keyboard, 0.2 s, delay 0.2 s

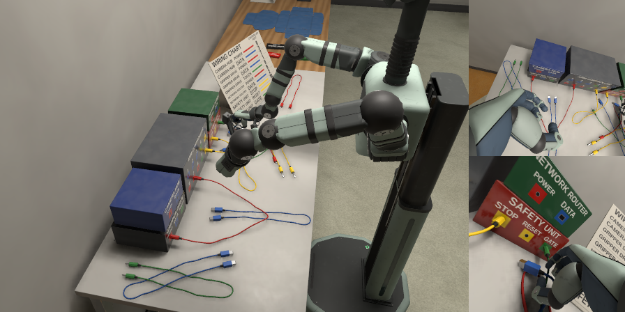R -10 1043 1421, -38 92 6, -75 -35 56, 11, tips 14 23 90, 15 56 92, 6 37 63, -8 34 55. L -8 716 833, 29 52 80, 69 -69 20, 14, tips 14 -21 90, 14 -58 91, 5 -36 62, -8 -33 55. Base. Camera 1867, -1 65 76, 100 1 0

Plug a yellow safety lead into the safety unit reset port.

R> x1
